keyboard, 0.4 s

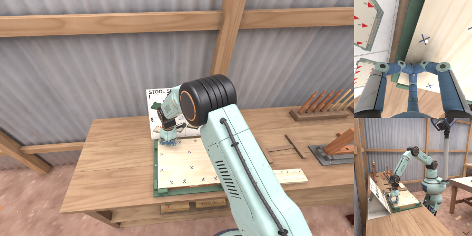R -45 740 478, -1 100 2, -9 1 -100, 0, tips 0 -6 129, 5 3 130, -6 4 129. Base. Head -5 48. Camera 1564, 0 74 67, 100 0 0

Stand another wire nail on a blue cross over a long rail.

> f3 s1 z15
